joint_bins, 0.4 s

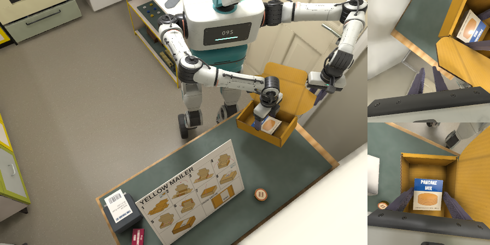R joints 101 -4 -100 70 103 -73 37, 478 122 955, 6 16 -98, -58 81 10, 98. L joints 120 61 -112 104 -75 91 20, 440 326 1014, 0 0 -100, -34 -94 0, 27. Torso joints 361. Base. Camera 969 -304 1961, -48 6 -87, 16 99 -3

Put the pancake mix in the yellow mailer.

128 128 128 128 128 128 128 197 128 128 128 128 128 128 128 53 128 128 128 118
